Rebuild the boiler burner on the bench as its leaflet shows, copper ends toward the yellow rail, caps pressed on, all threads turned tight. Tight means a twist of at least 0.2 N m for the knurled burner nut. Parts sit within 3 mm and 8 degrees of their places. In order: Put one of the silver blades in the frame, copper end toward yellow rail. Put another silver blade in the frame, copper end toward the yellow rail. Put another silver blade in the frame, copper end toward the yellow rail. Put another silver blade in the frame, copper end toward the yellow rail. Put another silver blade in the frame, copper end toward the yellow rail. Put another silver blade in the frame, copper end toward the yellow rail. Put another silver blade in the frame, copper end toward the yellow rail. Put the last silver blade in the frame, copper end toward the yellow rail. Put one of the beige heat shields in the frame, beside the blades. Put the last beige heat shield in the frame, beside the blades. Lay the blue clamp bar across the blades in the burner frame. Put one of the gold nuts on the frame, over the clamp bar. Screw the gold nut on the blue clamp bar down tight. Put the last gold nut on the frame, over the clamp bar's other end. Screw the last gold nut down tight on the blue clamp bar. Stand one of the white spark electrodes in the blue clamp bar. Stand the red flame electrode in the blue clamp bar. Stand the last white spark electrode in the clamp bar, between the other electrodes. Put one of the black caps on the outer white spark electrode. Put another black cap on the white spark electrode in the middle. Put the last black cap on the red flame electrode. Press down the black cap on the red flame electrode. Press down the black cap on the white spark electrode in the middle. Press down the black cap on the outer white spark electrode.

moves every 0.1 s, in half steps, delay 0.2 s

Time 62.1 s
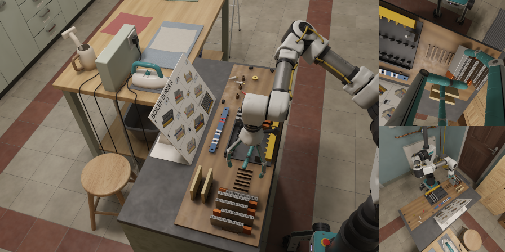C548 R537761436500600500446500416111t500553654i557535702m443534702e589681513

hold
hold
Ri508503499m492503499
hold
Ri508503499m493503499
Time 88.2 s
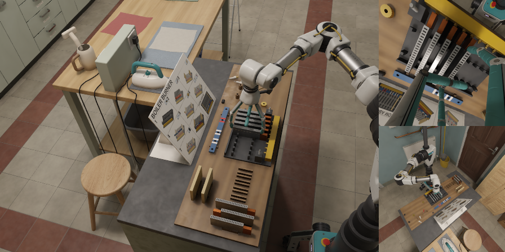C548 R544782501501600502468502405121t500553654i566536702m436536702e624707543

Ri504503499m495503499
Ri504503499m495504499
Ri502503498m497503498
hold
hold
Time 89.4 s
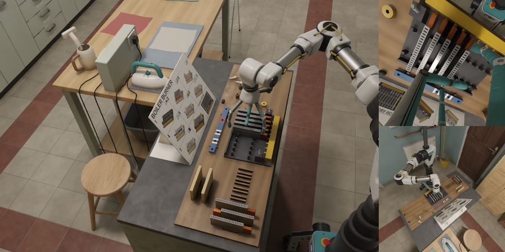C548 R544778501501600502468502405133t500553654i572541700m428541700e623704543

R471474383
R465492362e407478450
R463498352e402480441
R463500352e402478433
R463500352498500502500e405484428
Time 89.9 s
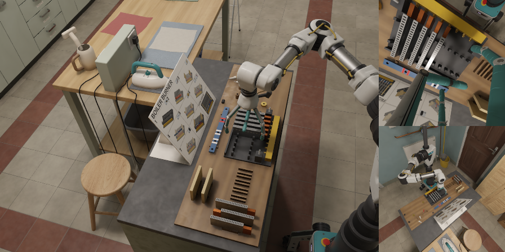C548 R538772480501600502468503405133t500553654i572541700m428541700e606698534

R463500352e411484423
R463500352496498503500e411488415
R463500352
R463500352
R465500356
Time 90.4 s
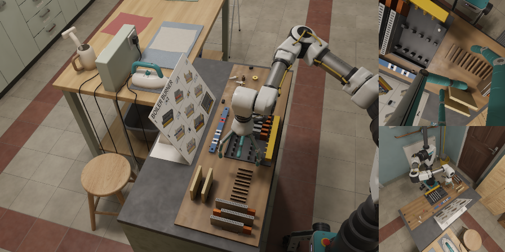C548 R529773448501600502468502405133t500553654i572541700m428541700e585694515

R467502364e433500398
R472510381e447506410
R478518404e458510428
R486528437e474518458
R492530467e486516480
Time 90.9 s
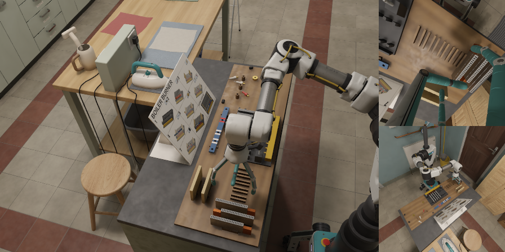C548 R522774419501600501469502405133t500553654i572541700m428542700e570695493

R497522486
R501512496498500500500
hold
hold
hold
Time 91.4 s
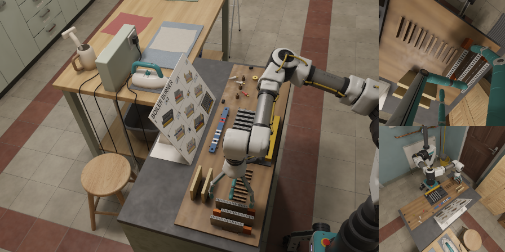C548 R520779414500600501469501405133t500553654i572541700m428542700e569697491

R501510496
R501520496
R502528498
R502528498498500502500
R502518498
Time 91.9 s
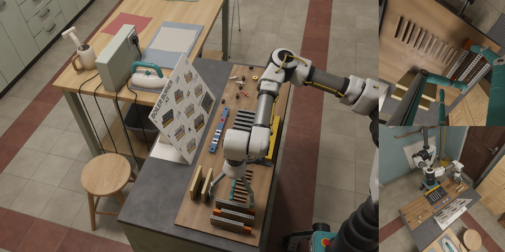C548 R520781413500600500469500405133t500553654i572541700m428542700e568698491

hold
hold
R502500498
hold
hold
hold
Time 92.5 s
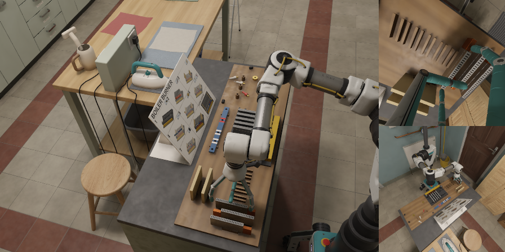C548 R520785413499600499469499405133t500553654i572541700m428542700e568700491

Ri496498501m503498501
Ri493496502m507496502
hold
Ri493496502m507496502
Ri493496501m507496501
Ri493496501m507496501
Rm507497501
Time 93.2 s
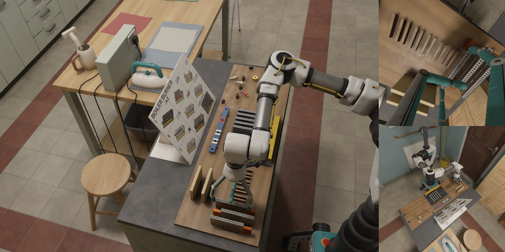C548 R520785413500600499469499405123t500553654i566538702m435538702e568700491

Ri494499501
Rm506499501
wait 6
R502484500
R502466500
R502438498
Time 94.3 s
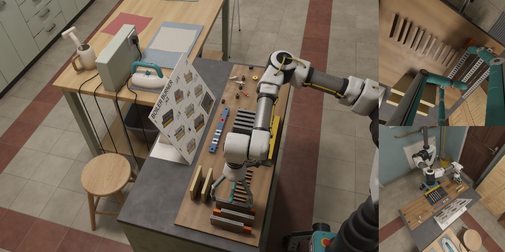C548 R520785413499600499469499405121t500553654i565536702m436536702e568700491

R504416501e510458500
R508398519e521452516
R515396548e533450537
R526422585500500498500e547468569
R533456616e560490595
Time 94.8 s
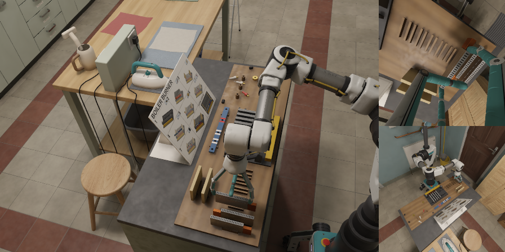C548 R520770415499600499469499405121t500553654i565536702m436535702e572691494

R539482635e568506605
R540494643e577514608
R540496643e584516605
R540496641502500498500e587518596
R540496641e590524589
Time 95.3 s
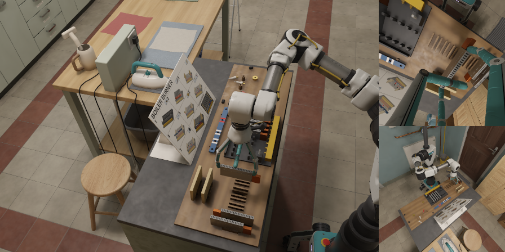C548 R527762442500600499469499405121t500553654i565536702m436535702e587691516

R540498641e592526583
R540498641500500498500e595528576
R540498641e598528569
R539502635500500498500e594528560
R535512624e584532550
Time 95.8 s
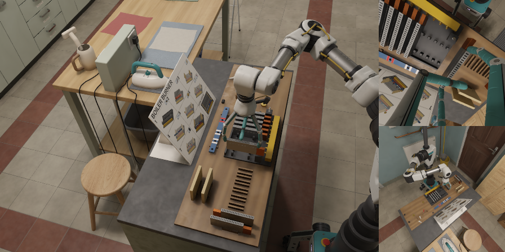C548 R536762473501600499469499405121t500553654i565536702m436535702e608696534

R527534591e561534536
R516556556e539532523
R509560525
R503548506
R504528499
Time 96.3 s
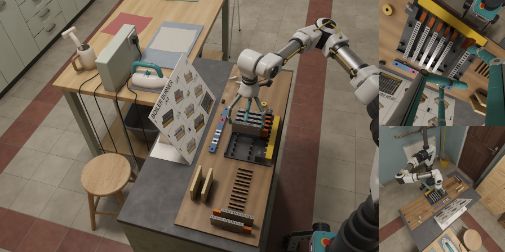C548 R542769494502600498469499405121t500553654i565536702m436535702e620702541

hold
hold
hold
hold
hold
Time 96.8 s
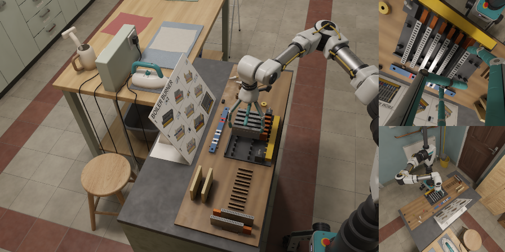C548 R542774495502600499469499405121t500553654i565536702m436535702e620704542

R501496496
hold
hold
R499496496502500500500
R499500492506500497500
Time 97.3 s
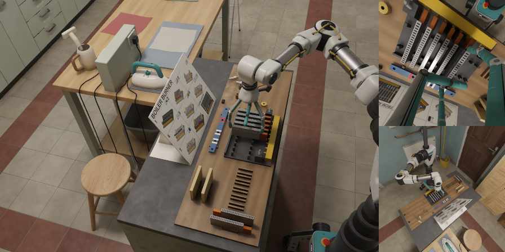C548 R542774495502600499469499405121t500553654i565536702m436535702e620704542

R499504492508500497500
R501508492
R501508496
R502508498
R500508498
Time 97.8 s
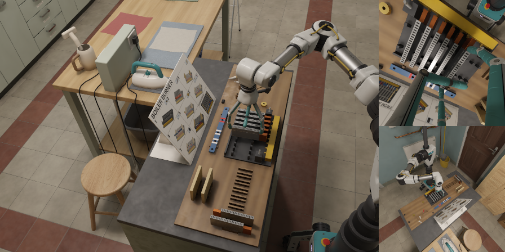C548 R542776494503600502469503405121t500553654i565536702m436535702e618704541

R498506498
R498506498
R500508498
R504510497500500502500
R504510497
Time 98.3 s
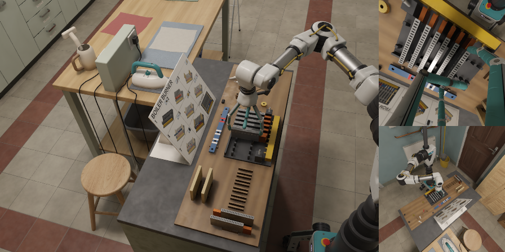C548 R541778495503600502469503405121t500553654i565536702m436535702e617705541

R506510497503500504500
R504510497
R503510495
R503506495500500502500
hold
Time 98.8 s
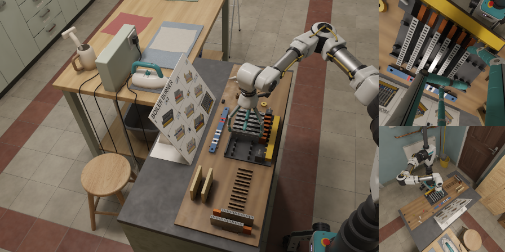C548 R541781495502600503469504405121t500553654i565536702m436535702e618706541

hold
hold
Ri503502500m497502500
Rm496502500
Ri504502500m495503500
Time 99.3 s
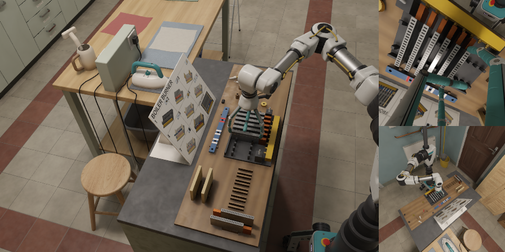C548 R541782494501600503469504405121t500553654i565536702m436535702e618706541

Ri505503499m495503499
Rm495504499
Ri502503498m498502498
Rm498502499
Ri500501499m499501499
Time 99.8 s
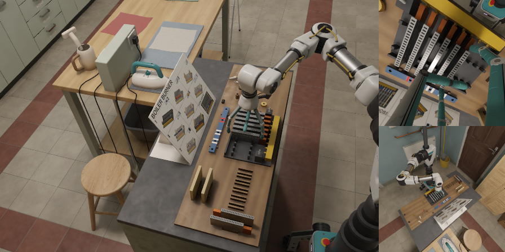C548 R542782494501600503469503405132t500553654i572540701m429540701e618706541

Rm500501499
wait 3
R502482498
R501466494
R495448472
R492442445e470470481
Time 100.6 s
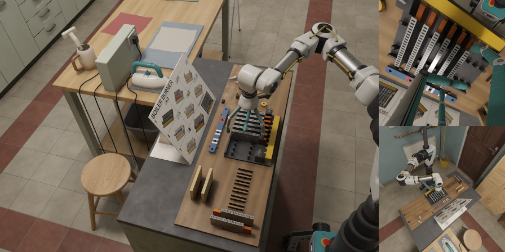C548 R542780494501600503469504405132t500553654i572541700m429541700e618706541

R485456405e443470468
R479476374e425470455
R475492354498500500500e410476443
R472498349
R474498346
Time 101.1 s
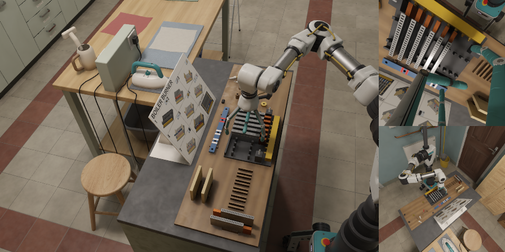C548 R538772478501600503469504405132t500553654i572541700m429541700e605699533

R476500346496500501500
R474502346e413490416
R474500348e416488408
R474500346e421488401
R474500346496500503500e424494396
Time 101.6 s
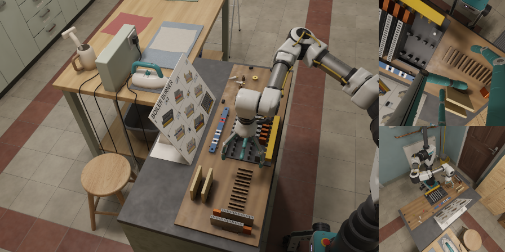C548 R532773446501600502469502405132t500553654i572541700m429541700e584696515

R475500350e430498393
R476502358e438502395
R481510375e450508405
R486518399e461516422
R490528433e475520450
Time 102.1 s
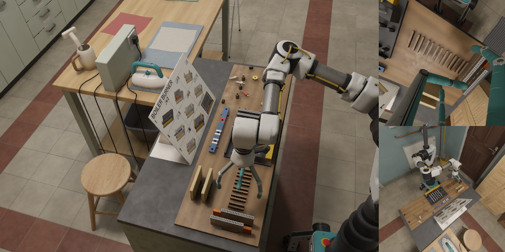C548 R526773414501600501468501405132t500553654i572541700m429541700e569695491

R495532462e485522476
R499526486e492518491
Re498508500
hold
hold
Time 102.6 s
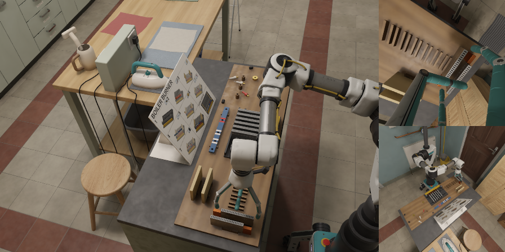C548 R524779403500600501468501405132t500553654i572541700m429541700e566698484

hold
R502508498
R501520496
R503528495500498500500
R503528495
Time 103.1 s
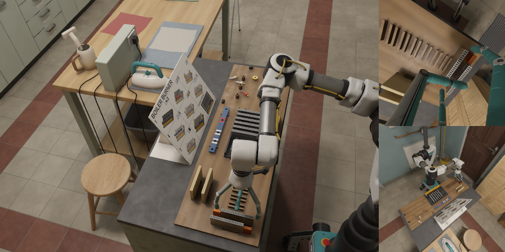C548 R524780403500600500468500405132t500553654i572541700m429541700e566698484

R504518497
R502510498
hold
hold
hold
